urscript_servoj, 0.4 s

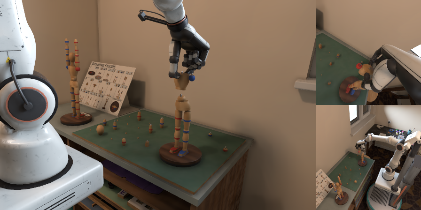R joints 22 -12 121 10 41 -40, 543 -121 299, 3 2 -100, 100 -9 3, 18, tips 25 39 155, 25 93 157, 9 63 90, -14 61 80, -31 59 72. Torso joints 461. Base. Camera -158 -517 435, 78 56 -29, 59 -81 4
servoj([0.3841, -0.2049, 2.1153, 0.1784, 0.7098, -0.7003])
rq_move(221)
set_thumb([0.025, 0.039, 0.155])
set_index([0.025, 0.093, 0.157])
set_middle([0.009, 0.063, 0.090])
set_ring([-0.014, 0.061, 0.080])
set_little([-0.031, 0.059, 0.072])
set_torso([0.461])
set_base([0.000, 0.000, 0.0000])

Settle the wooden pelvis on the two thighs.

servoj([0.4288, -0.2902, 2.1730, -0.0151, 0.7048, -0.4156])
rq_move(250)
set_thumb([0.025, 0.050, 0.151])
set_index([0.026, 0.082, 0.153])
set_ring([-0.014, 0.060, 0.080])
set_little([-0.030, 0.059, 0.072])
